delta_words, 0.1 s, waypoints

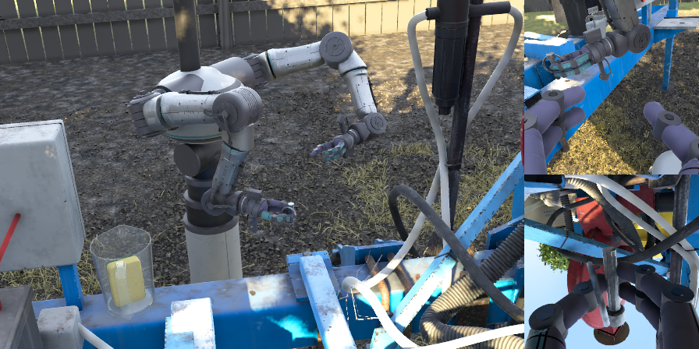R 25 693 1221, 92 8 -38, 38 0 93, 4, tips 0 -7 97, 8 8 97, -8 8 97. L 110 641 1417, -78 14 -60, -58 20 79, 35, tips 0 26 96, 8 -21 97, -8 -21 97. Camera 1475, -2 44 90, 100 5 0

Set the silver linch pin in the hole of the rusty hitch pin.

R right 17 up 6 away 45 ccw 17 tipright 1 close 4t500507497i500495498m500494498 L left 4 down 6 near 4 tipaway 3 ccw 1 tipleft 1 open 1t500498501i500498500m500498500
